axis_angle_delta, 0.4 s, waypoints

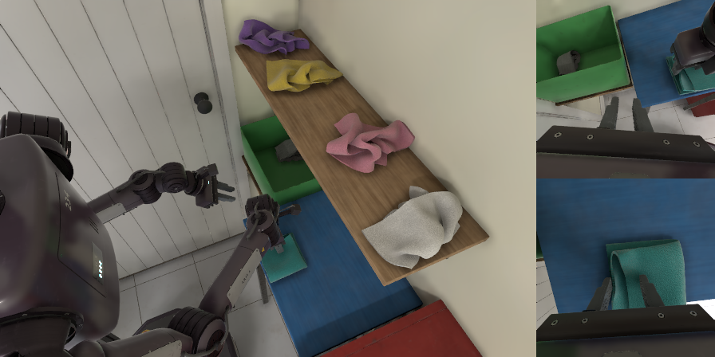R 502 95 837, 17 -4 -98, -3 -100 4, 44. L 419 258 932, 66 -1 -75, -26 -94 -22, 22. Base. Camera 335 -364 1800, 20 58 -79, 93 -38 -5

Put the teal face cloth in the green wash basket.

right position: -0.4 0.0 3.5; rotation: 0.43 -0.88 0.22 4.2
base: 0.0 0.0 0.0
